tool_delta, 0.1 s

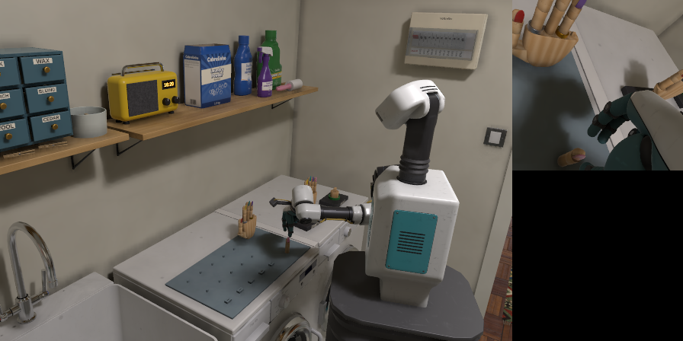R 152 803 1462, 0 100 0, -16 0 99, 29, tips 15 25 124, 24 69 125, 6 69 125, -10 41 66, -21 39 60. Base. Camera 1761, 1 35 94, 100 -3 0

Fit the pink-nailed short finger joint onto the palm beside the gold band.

R500500502500500501501t500500500i500500500r500500500l500500500 B500500500
